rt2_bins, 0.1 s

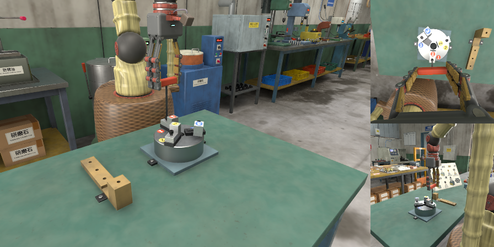R 413 63 217, 1 0 -100, 53 -85 1, 79. Camera 1087 -90 388, -87 28 -41, 30 96 2

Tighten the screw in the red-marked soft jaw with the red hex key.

0 128 128 131 129 128 123 122
